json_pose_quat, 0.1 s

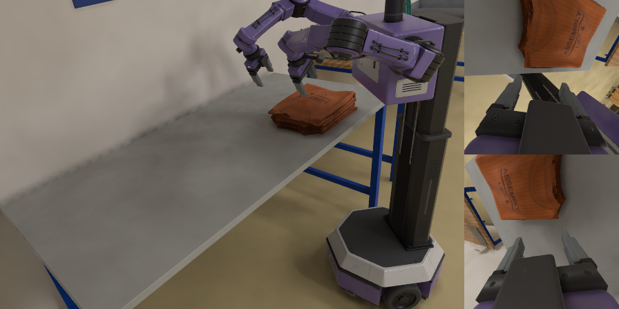R 486 -228 1049, -35 -33 -88, 65 60 -48, 77. L 337 -67 1048, -35 -33 -88, -65 -60 48, 77. Base. Camera 657 1282 1557, 1 -87 -50, -99 6 -13
{"right": {"position": [0.486, -0.228, 1.049], "rotation": [0.096, -0.388, -0.888, 0.226], "gripper": 0.077}, "left": {"position": [0.337, -0.067, 1.048], "rotation": [0.226, 0.888, -0.389, -0.098], "gripper": 0.077}, "base": [0.000, 0.000, 0.000]}

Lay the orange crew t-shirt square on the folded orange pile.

{"right": {"position": [0.476, -0.236, 1.073], "rotation": [0.080, -0.391, -0.897, 0.189], "gripper": 0.080}, "left": {"position": [0.327, -0.075, 1.072], "rotation": [0.186, 0.897, -0.393, -0.080], "gripper": 0.080}}
